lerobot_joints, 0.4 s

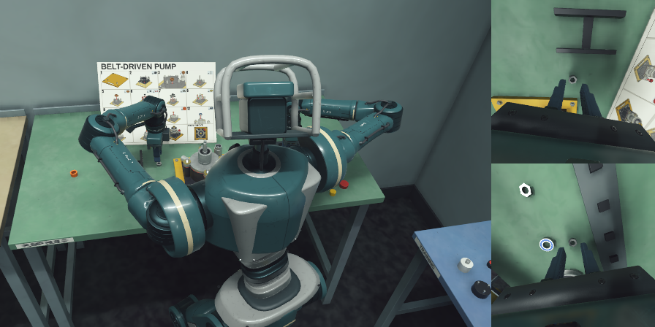R joints 101 85 -112 125 -95 81 -22, 336 -362 48, 0 0 -100, 89 -46 0, 29. L joints 101 12 -118 73 -71 69 114, 532 52 48, 0 0 -100, 85 -52 0, 29. Torso joints 350. Base. Camera -550 465 1082, 59 -44 -68, -54 -84 7
{"right_j1.pos": 101.3, "right_j2.pos": 85.1, "right_j3.pos": -111.9, "right_j4.pos": 124.7, "right_j5.pos": -95.4, "right_j6.pos": 80.7, "right_j7.pos": -22.5, "right_grip.pos": 27, "left_j1.pos": 101.0, "left_j2.pos": 11.5, "left_j3.pos": -117.8, "left_j4.pos": 72.6, "left_j5.pos": -71.1, "left_j6.pos": 69.5, "left_j7.pos": 113.7, "left_grip.pos": 26, "t1.pos": 349.7, "forward.pos": 0.0, "left.pos": 0.0, "turn_left.pos": 0.0}

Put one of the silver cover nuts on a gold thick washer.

{"right_j1.pos": 101.3, "right_j2.pos": 85.0, "right_j3.pos": -111.9, "right_j4.pos": 124.7, "right_j5.pos": -95.4, "right_j6.pos": 80.7, "right_j7.pos": -22.3, "right_grip.pos": 27, "left_j1.pos": 99.9, "left_j2.pos": 11.4, "left_j3.pos": -118.0, "left_j4.pos": 72.2, "left_j5.pos": -71.8, "left_j6.pos": 68.7, "left_j7.pos": 111.8, "left_grip.pos": 26, "t1.pos": 349.7, "forward.pos": 0.0, "left.pos": 0.0, "turn_left.pos": 0.0}
